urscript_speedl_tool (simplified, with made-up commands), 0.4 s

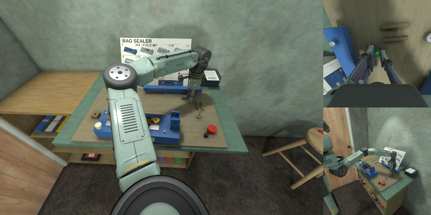R 167 485 536, 0 100 0, -15 0 -99, 15. Base. Camera 519, 0 73 69, 100 0 0

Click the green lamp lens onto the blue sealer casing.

speedl(in_tool([-0.057, 0.030, -0.057, 0.00, 0.00, 0.00]), a=5)
rq_move(240)
set_base([0.000, 0.000, 0.000])
